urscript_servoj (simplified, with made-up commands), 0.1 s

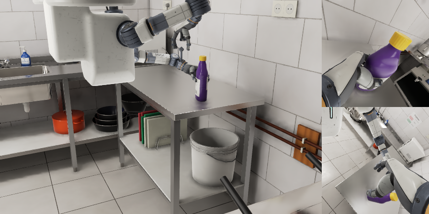R joints 117 26 -107 90 -35 65 121, 385 21 903, 0 -1 -100, -35 94 -1, 70, tips 15 5 124, 24 89 125, 6 89 125, -10 40 66, -21 39 59. L joints 42 33 -42 58 114 -47 -7, 560 103 697, -13 -85 -51, -99 14 1, 53, tips 14 -15 125, 20 -83 125, 3 -84 125, -12 -85 122, -28 -85 110. Torso joints 692. Camera -364 -1350 1130, 40 86 -33, 91 -42 -1
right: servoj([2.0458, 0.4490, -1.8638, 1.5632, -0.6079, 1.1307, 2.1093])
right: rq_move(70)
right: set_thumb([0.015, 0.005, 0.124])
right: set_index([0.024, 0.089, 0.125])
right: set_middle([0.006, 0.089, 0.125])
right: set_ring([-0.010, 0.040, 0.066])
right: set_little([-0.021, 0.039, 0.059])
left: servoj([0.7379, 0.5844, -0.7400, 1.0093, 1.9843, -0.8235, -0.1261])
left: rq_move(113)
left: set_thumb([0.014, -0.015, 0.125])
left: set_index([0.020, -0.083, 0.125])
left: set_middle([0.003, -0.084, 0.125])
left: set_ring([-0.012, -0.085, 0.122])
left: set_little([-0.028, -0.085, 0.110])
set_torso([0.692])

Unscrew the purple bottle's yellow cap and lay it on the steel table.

right: servoj([2.0478, 0.4518, -1.8642, 1.5696, -0.6088, 1.1277, 2.1114])
right: rq_move(69)
right: set_thumb([0.015, 0.004, 0.124])
left: servoj([0.6952, 0.6535, -0.7561, 1.1739, 1.9484, -0.7357, 0.0024])
left: rq_move(153)
left: set_thumb([0.019, -0.057, 0.110])
left: set_index([0.020, -0.056, 0.121])
left: set_middle([0.004, -0.070, 0.122])
left: set_ring([-0.012, -0.080, 0.122])
